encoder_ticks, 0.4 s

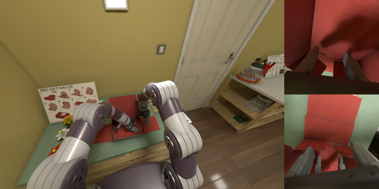R joints -8 25 21 94 2 46 -106, 437 -131 84, -11 1 -99, -92 -38 10, 87. L joints -22 22 44 84 57 31 -109, 423 -60 33, 3 -47 -88, 99 14 -5, 60. Torso joints 580. Base. Camera 20 -20 724, 73 -18 -66, -23 -97 0
1958,2338,2281,3120,2068,2570,845,87,1799,2297,2546,3001,2697,2397,806,60,580,0,0,2048

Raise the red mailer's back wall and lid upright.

1957,2361,2283,3107,2064,2579,849,88,1825,2292,2488,3048,2593,2419,933,60,579,0,0,2048
